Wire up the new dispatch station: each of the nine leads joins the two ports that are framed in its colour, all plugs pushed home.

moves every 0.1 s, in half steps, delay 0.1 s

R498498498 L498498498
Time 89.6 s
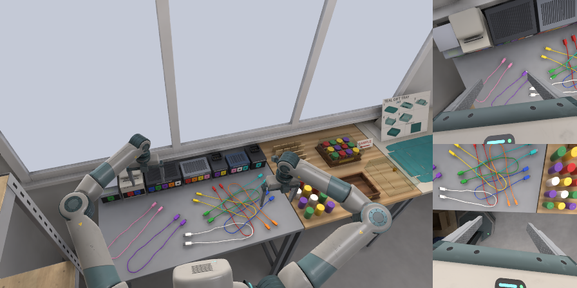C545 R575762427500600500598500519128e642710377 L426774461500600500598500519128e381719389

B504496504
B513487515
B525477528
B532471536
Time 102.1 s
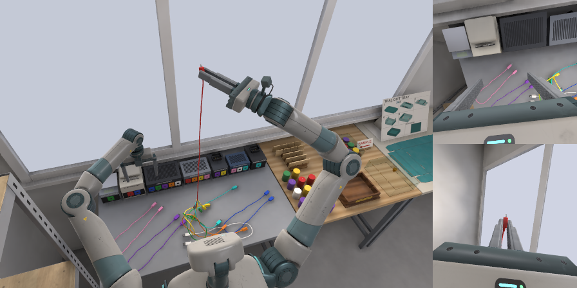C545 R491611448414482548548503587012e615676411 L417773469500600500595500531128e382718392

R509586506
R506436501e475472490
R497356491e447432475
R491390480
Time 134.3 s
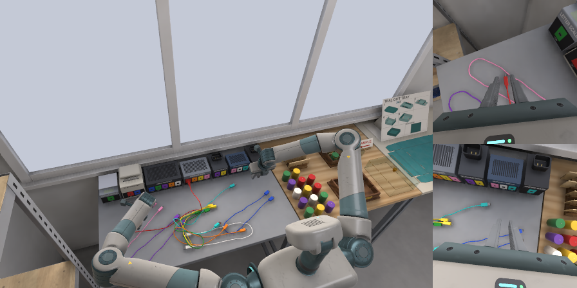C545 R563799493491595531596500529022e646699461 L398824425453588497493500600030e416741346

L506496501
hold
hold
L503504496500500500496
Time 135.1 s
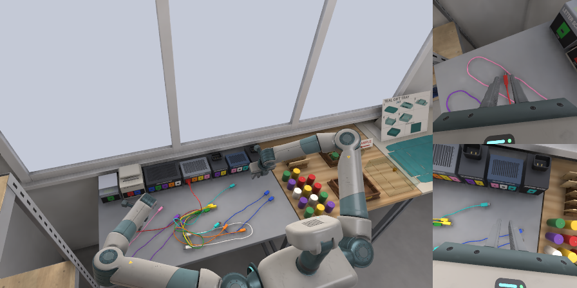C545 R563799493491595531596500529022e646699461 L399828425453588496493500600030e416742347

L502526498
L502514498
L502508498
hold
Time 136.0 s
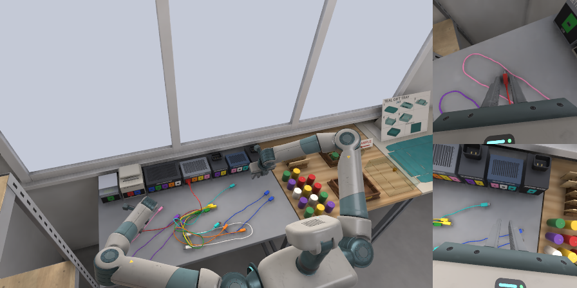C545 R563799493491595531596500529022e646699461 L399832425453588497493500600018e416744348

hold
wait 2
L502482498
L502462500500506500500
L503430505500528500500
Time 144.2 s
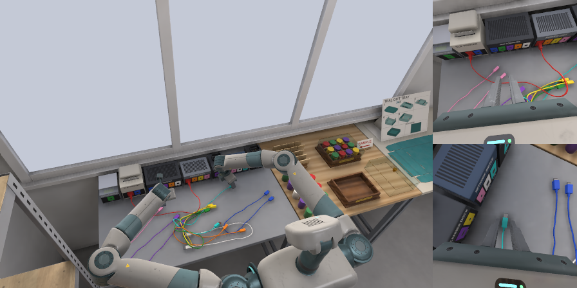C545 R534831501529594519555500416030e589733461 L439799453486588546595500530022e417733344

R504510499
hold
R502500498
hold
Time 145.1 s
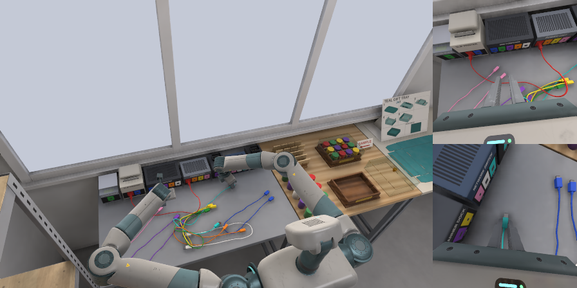C545 R534833501529594519554500416015e589736461 L440799453486588546595500530022e417732344

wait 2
R502480498
R502456498
R502416498500498500500
R503386496
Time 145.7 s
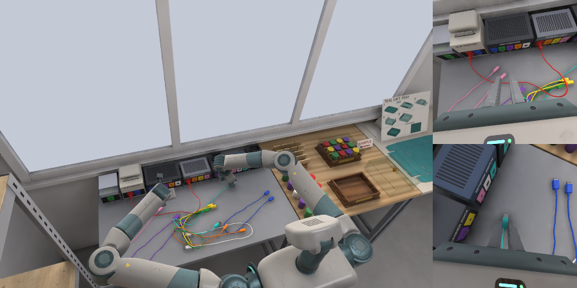C545 R534826501529594519555500416015e590731461 L440799453486588546595500530022e417732344

R501360494500494502500
R500352488498488502500
R499348482498480502500
R498350475497474504500
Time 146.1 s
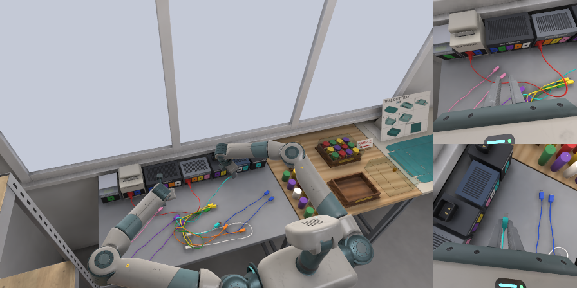C545 R534804500527594520559500419015e593720460 L440799453486588546595500530022e417732344

R497350471497466508500e538410480
R497350469498460510500
R495350467500456512500
R493350466504458513500
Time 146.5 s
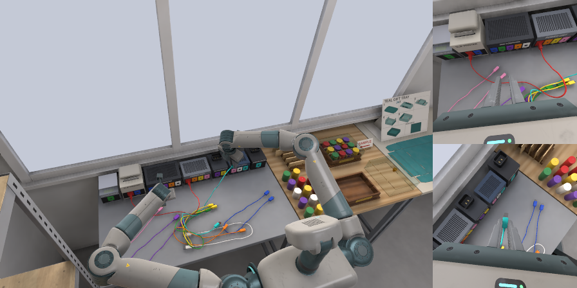C545 R532773494516596525578504437015e604698456 L440799453486588546595500530022e417732344

R493352466506460513500
R493352466510464516500
R496352465513464516500e554432468
R496350465515464517500e555434464
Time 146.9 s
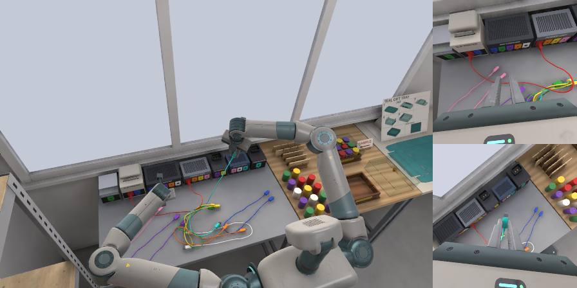C545 R531750489502595531589513456015e612688452 L439799453486588546595500530022e417732344

R496350465519464517500
R495350467521464518500
R495352467525464518500 L502498498
R493352466527464519500
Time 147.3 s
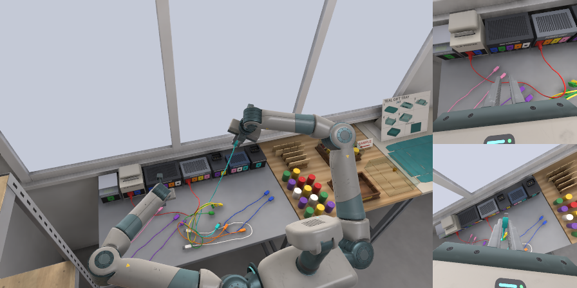C545 R530719483481589542594529483015e626675444 L440799453486588546595500530022e417732344

R493352466531466519500e553460464
R495350467535466520500e553462464
R496350465537466520500e552468466
R496352465541466519500e552476470
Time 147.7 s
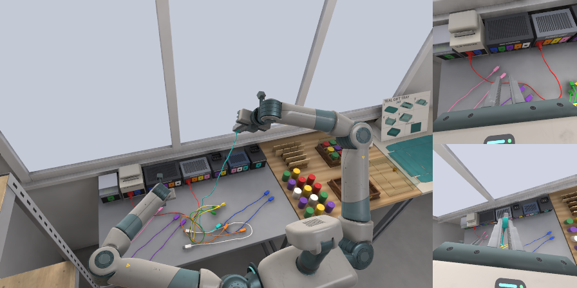C545 R528695477463577552591540507015e634669439 L440799453486588546595500530022e417732344

R495352467551464521500e557482475
R493350466563460523500e566490481
R495350467573460524500
R496350465577460523500
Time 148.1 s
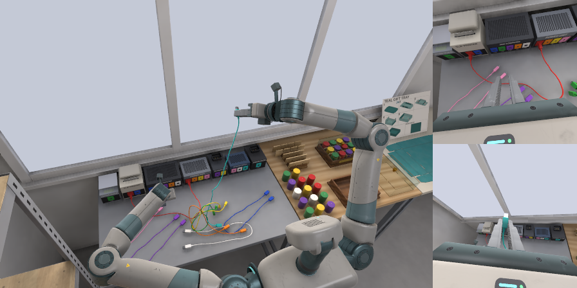C545 R527668471440551562580543542015e645665434 L439799453486588546595500530022e417732344

R496350465574466520500
R494350464566472519500e533504497
R494350464556478515500e514496490
R494352464546484514500e498488486
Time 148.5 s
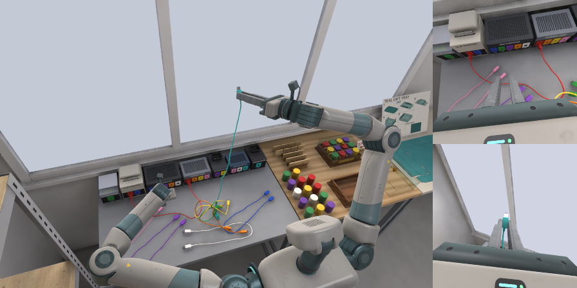C545 R525641465423514562563526573015e655665433 L440799453486588546595500530022e417732344

R495354467533490510500e481480481
R497362469523494508500e470474475
R498392475513496504500
R501426482508498503500
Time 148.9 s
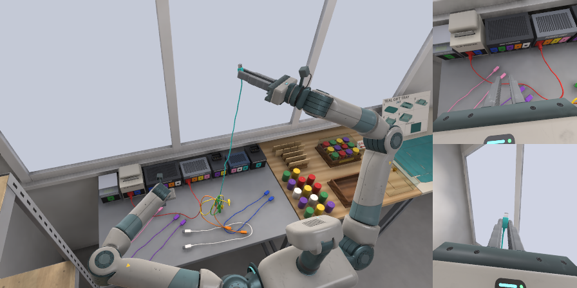C545 R524616460419497558557514581015e653661428 L440799453486588546595500530022e417732344

R504460490
hold
hold
hold
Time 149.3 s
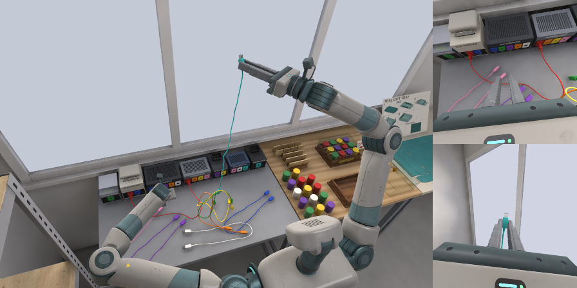C545 R524609458418495557557513581015e649659426 L440799453486588546595500530022e417732344

hold
hold
hold
hold
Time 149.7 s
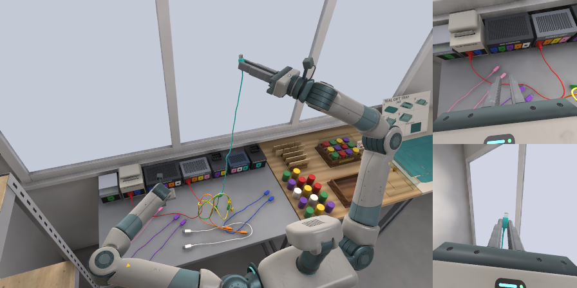C545 R524609458418495558557513581015e649659426 L440799453486588546595500530022e417732344

hold
hold
hold
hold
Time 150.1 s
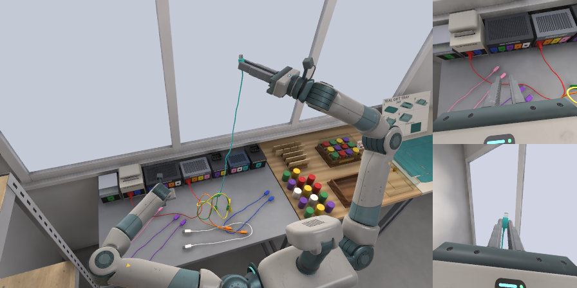C545 R524609458418495558557513581015e649659426 L440799453486588546595500530022e417732344

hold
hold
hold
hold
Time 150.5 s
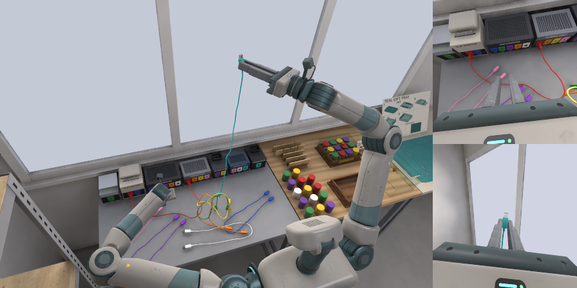C545 R524609458418495558557513581015e649659426 L440799453486588546595500530022e417732344

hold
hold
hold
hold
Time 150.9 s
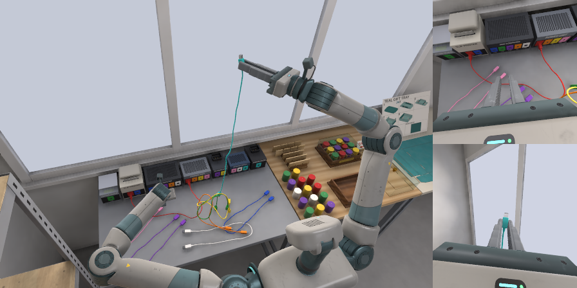C545 R524609458418495558557513581015e649659426 L440799453486588546595500530022e417732344

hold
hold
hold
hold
R496512501
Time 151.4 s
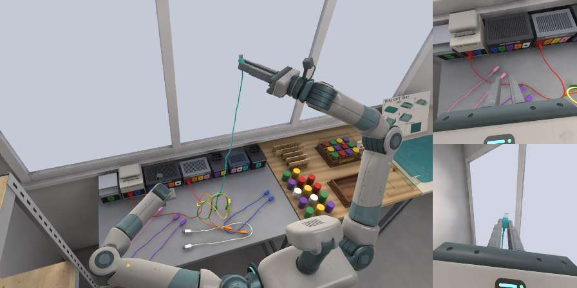C545 R524609458418495558557513581015e649659426 L440799453486588546595500530022e417732344

R485530506
R467564517498500498500
R453592525495498495500
R442614531491498490500
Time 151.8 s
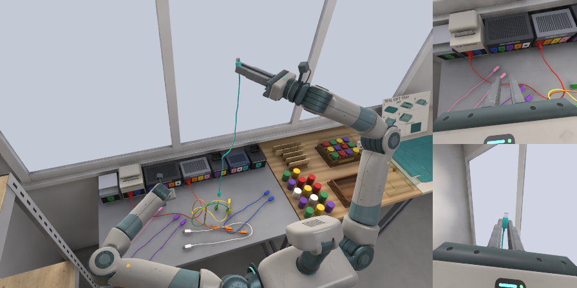C545 R521614460418496558557513581015e649660428 L440799453486588546595500530022e417732344

R440624533488498486500e465526537
R444628533485498481500e464524533
R454630531481496479500e464524533
R476636533474498473500
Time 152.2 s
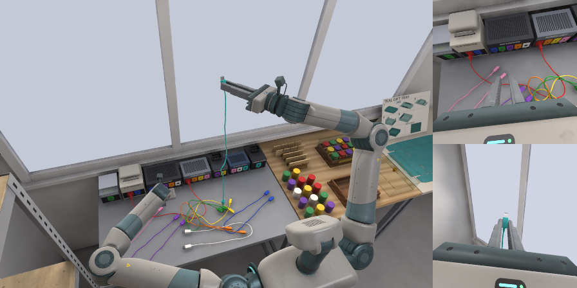C545 R509636466418506557557514581015e643665434 L439800453486588546595500530022e417732344

R498638534469502468500
R525636535468506470500
R541634533470508473500
R553634533474510475500
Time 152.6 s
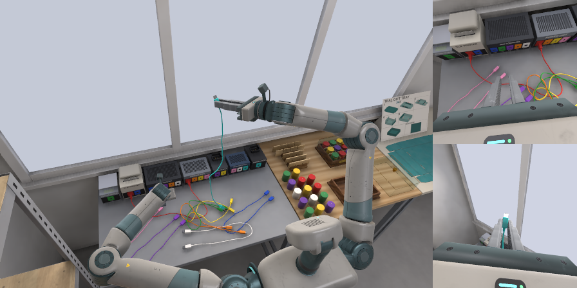C545 R507665473422533554561518577015e641671441 L440799453486588546595500530022e417732344

R555634534473512477500e520528526
R555634534473512477500
R556632532473514477500
R555632534475514478500
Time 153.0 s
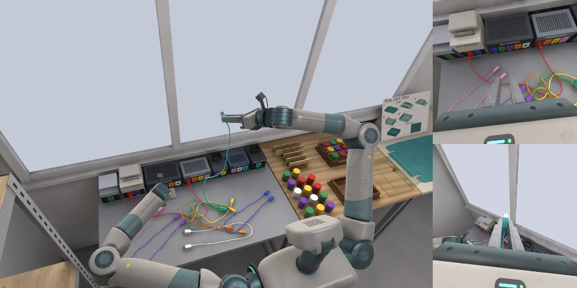C545 R517690480432552552569520570015e645676446 L440799453486588546595500530022e417732344

R555632534475514478500e508534528
R555634534475514478500e504536527
R556632532475514478500e502536527
R555632534477514478500e499540530
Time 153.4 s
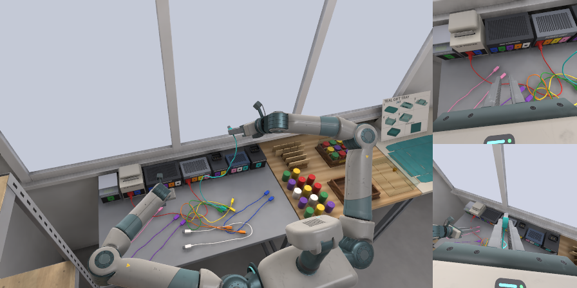C545 R525711486443566549576520561015e647681449 L440799453486588546595500530022e417732344

R555632534479514478500e499542530
R553634533479514480500e497546532
R554634531481516481500
R554632531481518479500
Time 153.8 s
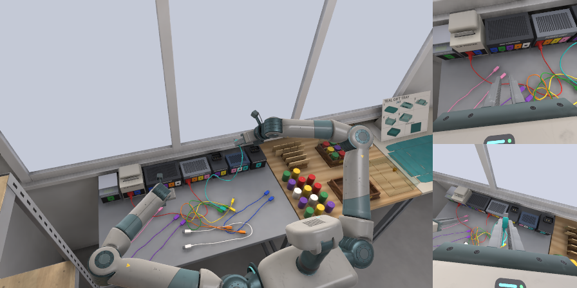C545 R534736492457580543584517552015e648688455 L440799453486588546595500530022e417732344

R556632532482518477500
R555632534482518477500
R555632534486518477500e477550527
R553632533489516482500e482550525
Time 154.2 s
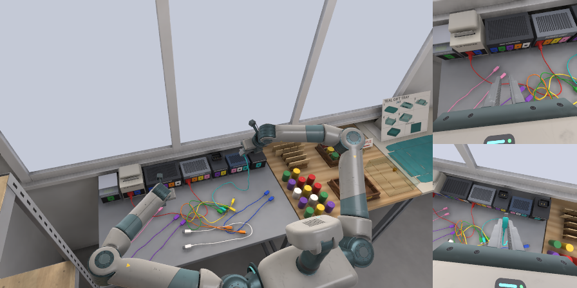C545 R544761499474589537591510540015e646697460 L440799453486588546595500530022e417732344

R553632533492514485500
R553632535496510489500
R553632535497508491500
R546634538
